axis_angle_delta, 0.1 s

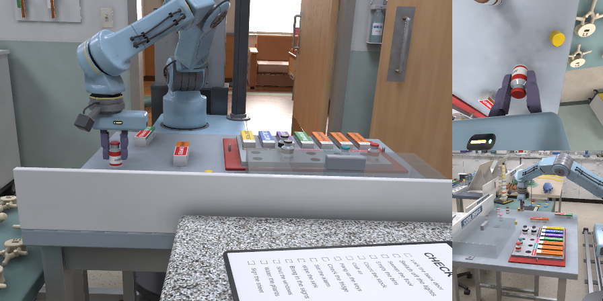R 654 -95 913, 0 0 -100, 3 -100 0, 24. Base. Camera 1495 142 1189, -95 0 -30, -1 100 3

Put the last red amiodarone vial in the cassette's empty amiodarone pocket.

position: -0.7 2.7 3.6; rotation: -0.18 0.80 0.57 0.1; gripper: 2.2
base: 0.0 0.0 0.0
